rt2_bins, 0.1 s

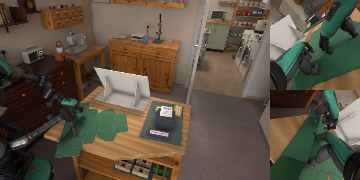R 559 -56 14, 11 2 -99, 5 100 3, 96, tips 13 -12 123, 21 106 124, 1 108 125, -13 107 122, -28 104 102. L 539 52 37, 25 -1 -97, -97 -3 -25, 26, tips 14 -19 106, 16 -76 108, 6 -44 74, -10 -40 66, -21 -39 59. Base. Camera 801 -951 791, 11 86 -49, 99 -11 3

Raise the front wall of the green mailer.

0 128 128 128 128 128 128 17 128 128 128 128 128 128 129 127 128 128 128 128 128 128 128 118 128 138 129 125 128 182 128 128 128 128 128 128 128 128 128 128 128 128 128 128 128 128 128 128
